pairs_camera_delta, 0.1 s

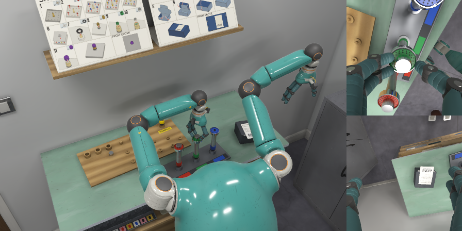R 576 -86 1541, 1 74 67, -96 18 -19, 126, tips 0 -75 146, 12 74 147, -12 74 147. L 119 97 1655, 2 75 67, 72 45 -53, 31, tips 0 24 145, 12 -23 147, -12 -23 147. Base. Camera 1376, -1 -74 -67

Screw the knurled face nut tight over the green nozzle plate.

L: position x=+0 y=-1 z=+1 rotation rx=-0.2 ry=-19.3 rz=-17.4 grip=+1 thumb thumb_x=+0 thumb_y=+0 thumb_z=+0 index index_x=+0 index_y=-1 index_z=+0 middle middle_x=+0 middle_y=+0 middle_z=+0
